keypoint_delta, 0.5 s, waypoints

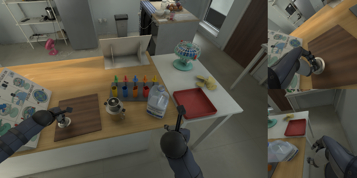R 168 554 266, -24 73 64, 94 35 -4, 18, tips 15 24 124, 15 70 126, 6 44 74, -10 40 66, -21 39 59. L -410 677 370, 0 100 0, 44 0 -90, 10, tips 15 -34 124, 24 -60 125, 7 -57 125, -10 -42 56, -22 -41 51. Base. Head 10 48. Camera 1622, 0 74 67, 100 0 0

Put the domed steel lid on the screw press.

R500501500505501499496498499t500500500i500500500m500500500r500500500l500500499 L568409516492500506509500491t501490497i499507498m500503499r500499499l500500500 B500500500 E500500
